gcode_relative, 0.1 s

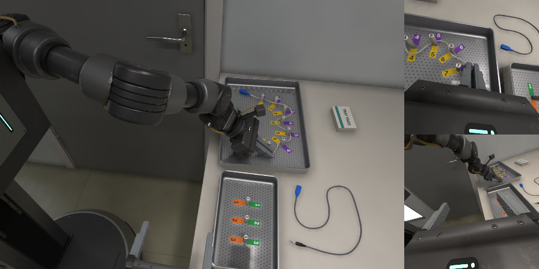R 534 -41 203, -9 96 -28, 99 8 -6, 110. L 690 313 23, 75 1 -66, 1 -100 0, 6. Camera 630 -228 773, -15 59 -79, 97 24 0

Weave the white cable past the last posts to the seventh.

T2 G91 G1 X-0.2 Y-0.1 Z-0.4 A0.2 B0.0 C0.0 S17.7
